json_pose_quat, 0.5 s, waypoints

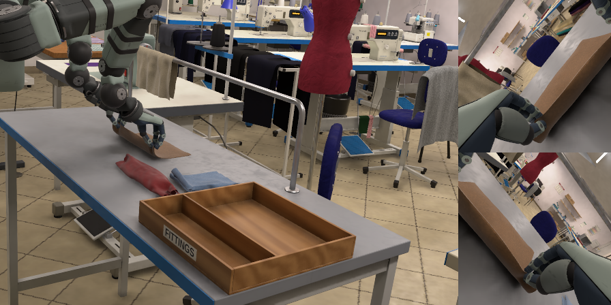R 480 -101 863, 21 0 -98, 98 2 21, 0, tips 12 37 104, 17 46 106, 3 45 104, -10 40 102. L 477 102 864, 20 -1 -98, -98 3 -20, 0, tips 14 -36 102, 17 -47 105, 4 -46 104, -11 -44 102. Base. Camera -321 -1483 1354, 59 75 -30, 80 -59 9
{"right": {"position": [0.480, -0.101, 0.863], "rotation": [0.074, 0.698, 0.709, 0.072], "gripper": 0.000, "thumb": [0.012, 0.037, 0.104], "index": [0.017, 0.046, 0.106], "middle": [0.003, 0.045, 0.104], "ring": [-0.010, 0.040, 0.102]}, "left": {"position": [0.477, 0.102, 0.864], "rotation": [0.070, -0.693, 0.714, -0.074], "gripper": 0.000, "thumb": [0.014, -0.036, 0.102], "index": [0.017, -0.047, 0.105], "middle": [0.004, -0.046, 0.104], "ring": [-0.011, -0.044, 0.102]}, "base": [0.000, 0.000, 0.000]}

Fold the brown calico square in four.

{"right": {"position": [0.460, -0.101, 0.838], "rotation": [0.055, 0.699, 0.711, 0.051], "thumb": [0.014, 0.044, 0.100], "index": [0.017, 0.039, 0.103], "middle": [0.003, 0.044, 0.104], "ring": [-0.010, 0.041, 0.102]}, "left": {"position": [0.457, 0.103, 0.841], "rotation": [0.048, -0.696, 0.714, -0.052], "thumb": [0.014, -0.040, 0.101], "index": [0.017, -0.044, 0.103], "middle": [0.004, -0.045, 0.104]}}
